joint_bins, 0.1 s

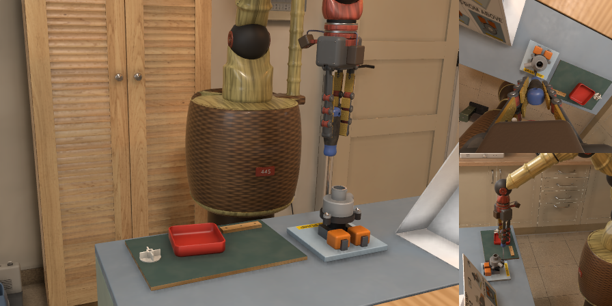R joints 4 19 23 85 0 53 -33, 639 -42 240, -1 0 -100, 49 -87 -1, 30. Torso joints 257. Base. Camera 1520 -568 445, -91 32 -26, 32 95 2

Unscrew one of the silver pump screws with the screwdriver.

128 128 128 128 128 128 83 41 128 128 128 128
